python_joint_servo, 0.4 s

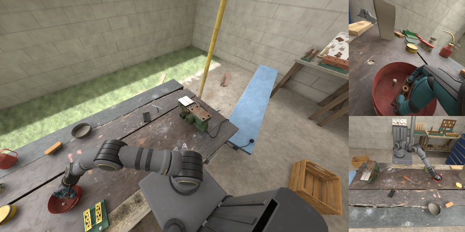R joints -46 70 6 64 -115 -21 125, 381 522 819, -34 26 -90, 60 80 0, 27, tips 15 13 91, 13 66 92, 5 38 52. Torso joints 593. Base. Head -38 52. Camera -1 113 1559, 49 -39 -78, -62 -78 0
arm.servo_j([-0.795, 1.220, 0.102, 1.115, -2.008, -0.372, 2.177])
arm.gripper.move(0.027)
arm.move_thumb(0.015, 0.013, 0.091)
arm.move_index(0.013, 0.066, 0.092)
arm.move_middle(0.005, 0.038, 0.052)
torso.move(0.593)
base.move(0.000, 0.000, 0.000)
head.move(-0.669, 0.899)

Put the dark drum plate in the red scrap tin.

arm.servo_j([-0.792, 1.235, 0.110, 1.107, -2.002, -0.365, 2.163])
arm.gripper.move(0.012)
arm.move_thumb(0.015, 0.019, 0.090)
arm.move_index(0.014, 0.060, 0.090)
head.move(-0.667, 0.899)
